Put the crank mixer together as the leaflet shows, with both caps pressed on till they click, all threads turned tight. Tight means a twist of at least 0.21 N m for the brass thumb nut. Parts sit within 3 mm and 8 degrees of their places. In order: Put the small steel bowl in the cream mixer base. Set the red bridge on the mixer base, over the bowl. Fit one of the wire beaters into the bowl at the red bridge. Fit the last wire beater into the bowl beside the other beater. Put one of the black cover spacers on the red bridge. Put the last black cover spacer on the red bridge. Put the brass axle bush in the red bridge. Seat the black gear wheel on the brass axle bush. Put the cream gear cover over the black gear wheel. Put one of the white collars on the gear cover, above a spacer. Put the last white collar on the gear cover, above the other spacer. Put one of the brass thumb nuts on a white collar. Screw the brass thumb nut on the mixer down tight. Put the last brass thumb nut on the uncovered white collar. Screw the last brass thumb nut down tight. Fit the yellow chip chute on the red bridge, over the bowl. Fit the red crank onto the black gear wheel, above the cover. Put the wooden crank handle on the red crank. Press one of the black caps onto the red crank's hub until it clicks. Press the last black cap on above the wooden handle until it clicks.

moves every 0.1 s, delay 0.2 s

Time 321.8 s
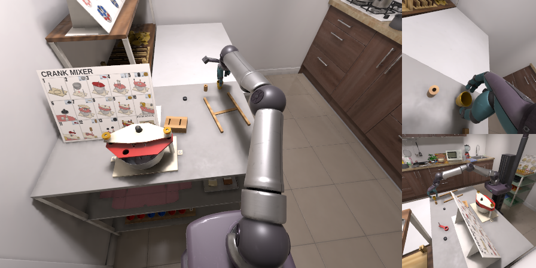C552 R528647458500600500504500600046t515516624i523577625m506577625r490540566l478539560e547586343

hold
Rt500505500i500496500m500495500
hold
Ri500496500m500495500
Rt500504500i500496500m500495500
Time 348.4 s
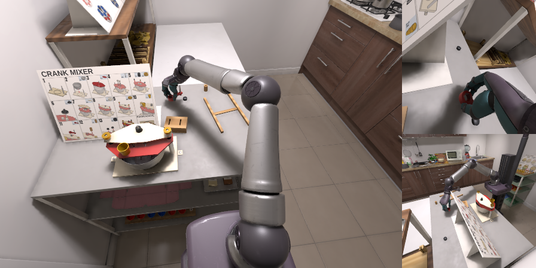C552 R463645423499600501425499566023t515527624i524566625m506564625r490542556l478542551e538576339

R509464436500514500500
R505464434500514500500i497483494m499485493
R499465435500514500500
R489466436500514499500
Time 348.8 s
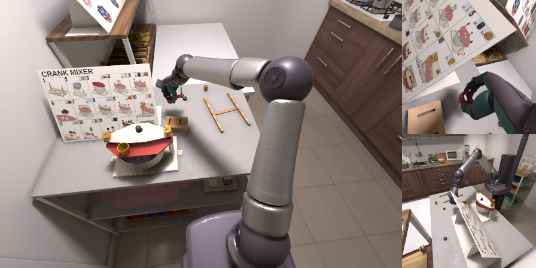C552 R466633404499600501435499576023t515528624i524566626m506564625r490543556l478542551e541555323

R480468437500514499500
R473469439500514499500
R469469440500514500500
R467470440500514500500
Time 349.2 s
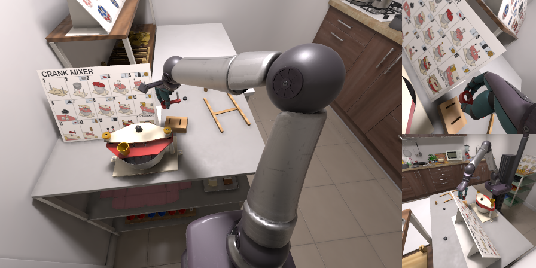C552 R462623385500600502448499585023t515528624i524566626m506564625r490543556l478542551e535540303

R467472441500514500500
R467474441500513500500
R471477447500512500500
R477482456500509500500
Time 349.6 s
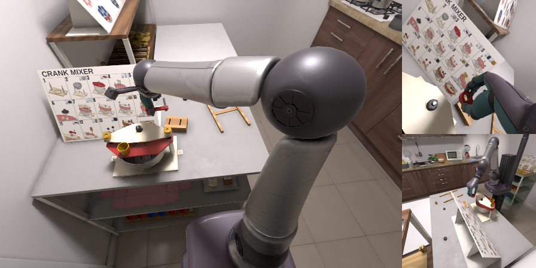C552 R451614367500600502461499592023t515528624i524566626m506564625r490543556l478542551e528534288

R484487469500507500500
hold
hold
hold
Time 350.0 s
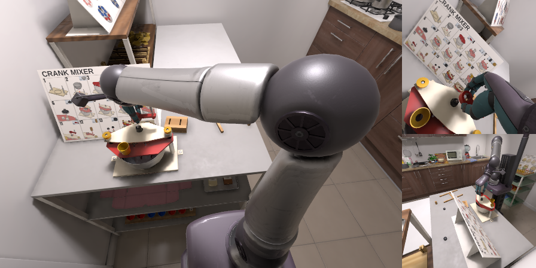C552 R443609354501600502470498596023t515528624i524566626m506564625r490543556l478542551e526532281

R501499498
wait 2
R501499499
hold
R501501499500499500500
R501504499
R502506500500498500500
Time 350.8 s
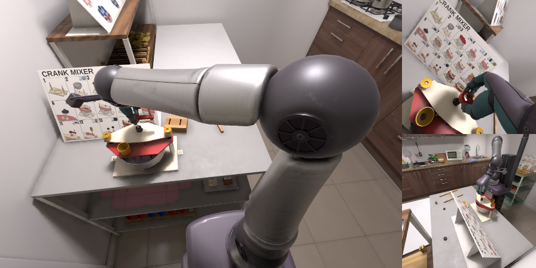C552 R443608353501600502471499596023t515528624i524566626m506564625r490543556l478542551e525532281

R502507500501498500500
R502507500501498500500
R501507499500498500500
R501507499500498500500
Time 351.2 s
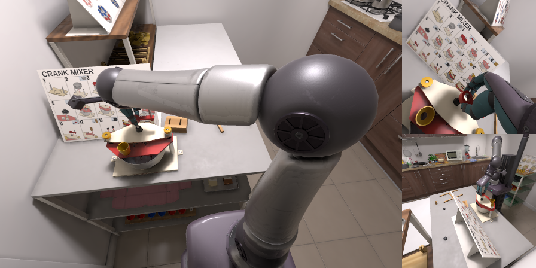C552 R443610353501600502470499595023t515528624i524566626m506564625r490543556l478542551e525532281

R501507499500497501500
R502507500
R502507500500498500500t502530488
R502507499
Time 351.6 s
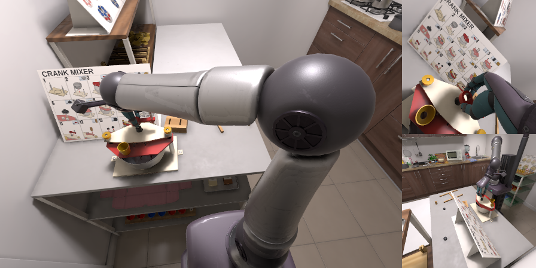C552 R443612353501600502467498595023t515528624i524566626m506564625r490543556l478542551e525532281

R501507499500499500500
R501507499
R501507499
R501507499
